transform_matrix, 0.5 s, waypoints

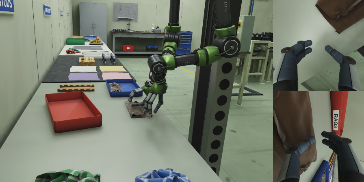R 366 -1 868, 84 0 -54, 54 0 84, 17, tips 0 -17 146, 12 16 147, -12 17 146. L 304 187 887, 25 9 -96, -80 -55 -26, 34, tips 0 26 145, 12 -25 147, -12 -25 147. Base. Camera 637 1257 1316, -22 -93 -29, -98 21 4
right matrix: 0.004 0.542 0.840 0.366 1.000 -0.005 -0.001 -0.001 0.003 0.840 -0.542 0.868; gripper: 0.017; thumb: 0.000 -0.017 0.146; index: 0.012 0.016 0.147; middle: -0.012 0.017 0.146
left matrix: 0.551 -0.796 0.252 0.304 -0.832 -0.548 0.088 0.187 0.068 -0.258 -0.964 0.887; gripper: 0.034; thumb: 0.000 0.026 0.145; index: 0.012 -0.025 0.147; middle: -0.012 -0.025 0.147
base: 0.000 0.000 0.000

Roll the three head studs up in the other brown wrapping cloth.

right matrix: 0.004 0.542 0.840 0.366 1.000 -0.005 -0.001 -0.001 0.003 0.840 -0.542 0.863; middle: -0.012 0.017 0.147
